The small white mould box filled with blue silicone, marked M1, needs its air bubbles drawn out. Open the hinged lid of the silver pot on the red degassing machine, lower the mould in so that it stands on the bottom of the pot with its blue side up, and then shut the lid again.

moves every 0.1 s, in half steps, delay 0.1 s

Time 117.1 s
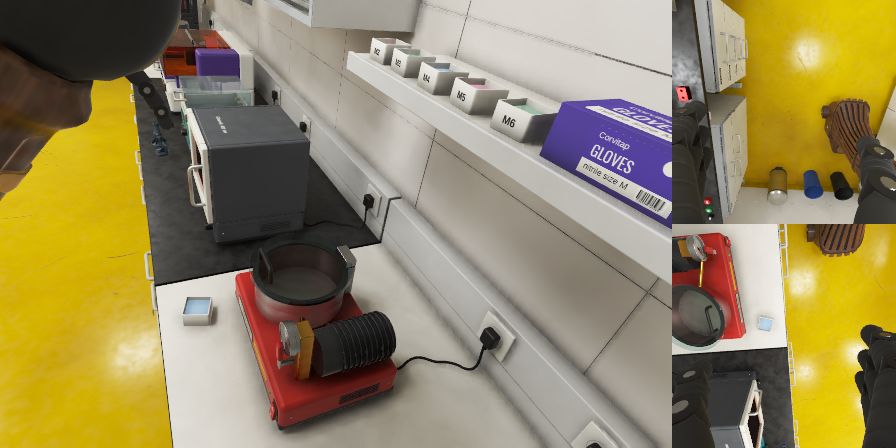C535 R428556380500600500409500460126t500425645i523574647m500574647r477574647e469504305 L156556290500600500592500540126t500576645i523426647m500426647r477426647e230522253

hold
R500504500 L500504500
R500516500e500518500 L500516498e500518500
R500534500e500536500 L500532498e500536500
R500546500e502546502 L500546500e501542496
R500550500e506546501 L500550502e500538490
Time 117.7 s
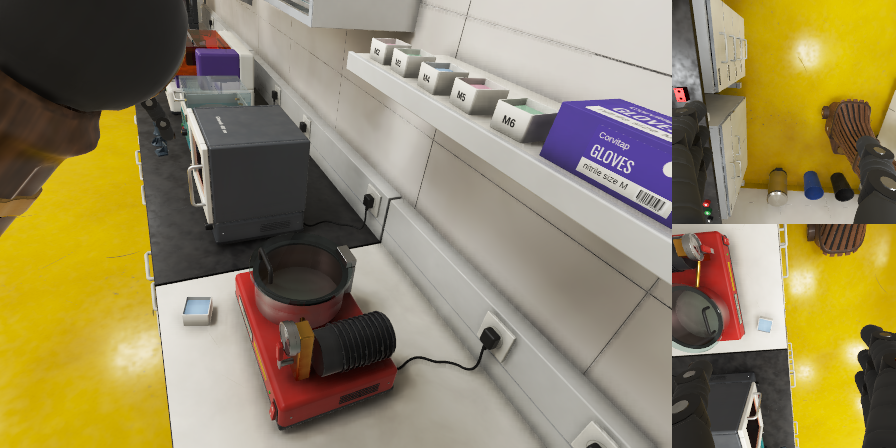C535 R428561380500600500409500460126t500425645i523574647m500574647r477574647e469508305 L156561290500600500592500540126t500576645i523426647m500426647r477426647e230525253

R500546500e504544501 L502546500e501538494
R502540498e500542500 L502540498e500540498
R502536498e498540498 L502538498e500542502
R500534498e496538499 L500536500e501544506
R500526500e493530497 L500526500e500542512
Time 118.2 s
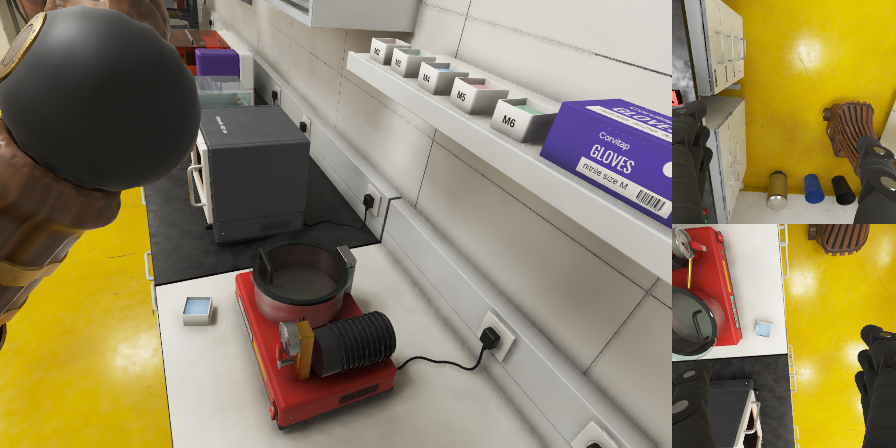C535 R428573380500600500409500460126t500425645i523574647m500574647r477574647e470520305 L156573290500600500591500540126t500576645i523426647m500426647r477426647e230536251

hold
hold
hold
hold
R500500498
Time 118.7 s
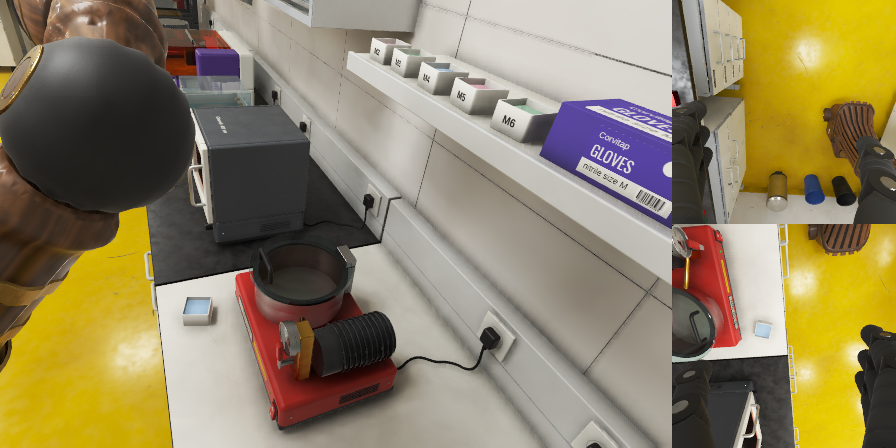C535 R428575380500600500409500460126t500425645i523574647m500574647r477574647e469524305 L156575290500600500592500540126t500576645i523426647m500426647r477426647e230542253

R500504500500500498500
R507524503500500490500
R516548507501498482500
R524572510501498471500
R532588510501498463500
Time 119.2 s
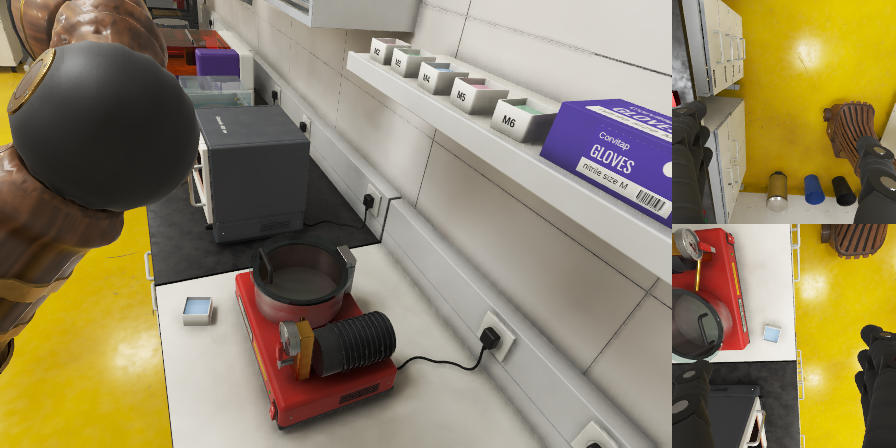C535 R431583381510599500409509459126t500425645i523574647m500574647r477574647e469525306 L156576289500600500591500540126t500576645i523426647m500426647r477426647e230542253

R537598512504502457500
R536600510508506454500
R534602510510506453500
R533604512512504455500 L498500500
R532606517512496463500
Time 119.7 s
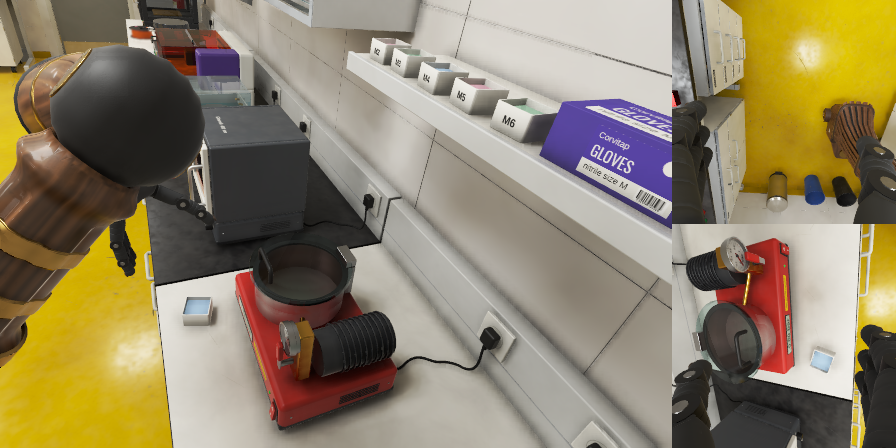C535 R442610383550587504420548464126t500425645i523574647m500574647r477574647e466528319 L157575289500600500591500540126t500576645i523426647m500426647r477426647e230542253

R532604517509486470500
R533592512503480481500
R532576508498480490500 L503496495
R527558501499484494500 L503496495
R518542499499486494500
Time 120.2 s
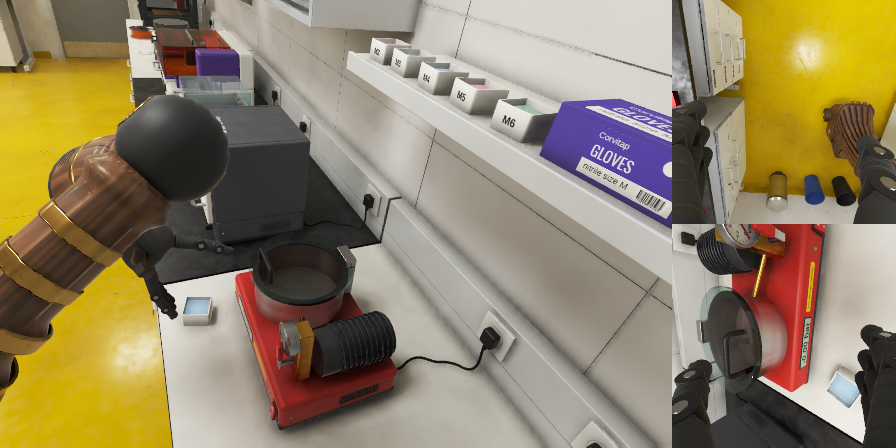C535 R450635388565574516437564456126t500425645i523574647m500574647r477574647e467541335 L156575290500600500591500540126t500576645i523426647m500426647r477426647e230542253

R506522501
hold
hold
hold
hold
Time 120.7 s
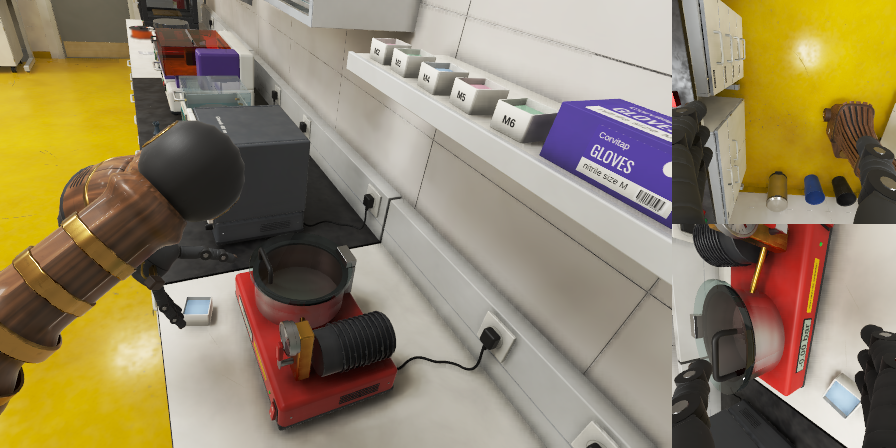C535 R451639388566573519441565453126t500425645i523574647m500574647r477574647e471548336 L156576290500600500592500540126t500576645i523426647m500426647r477426647e230542253

hold
R502500498
R502498498
R502498500
hold
